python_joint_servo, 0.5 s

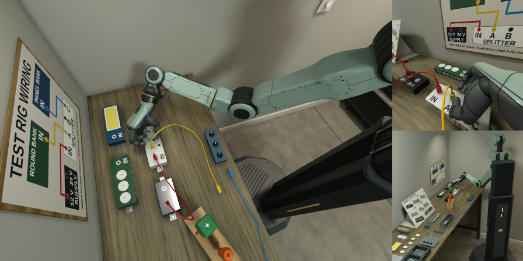R joints -20 36 63 52 -94 -31, 555 388 52, -56 23 -80, 34 94 3, 12, tips 23 34 129, 23 79 130, 8 53 89, -13 48 79. Torso joints 672. Base. Camera 236 548 738, 27 -41 -87, -79 -62 5
arm.servo_j([-0.356, 0.632, 1.102, 0.906, -1.634, -0.545])
arm.gripper.move(0.012)
arm.move_thumb(0.023, 0.034, 0.129)
arm.move_index(0.023, 0.079, 0.130)
arm.move_middle(0.008, 0.053, 0.089)
arm.move_ring(-0.013, 0.048, 0.079)
torso.move(0.672)
base.move(0.000, 0.000, 0.000)

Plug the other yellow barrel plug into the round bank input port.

arm.servo_j([-0.325, 0.643, 1.323, 0.807, -1.720, -0.355])
arm.move_thumb(0.023, 0.034, 0.128)
arm.move_index(0.023, 0.079, 0.131)
arm.move_middle(0.008, 0.053, 0.090)
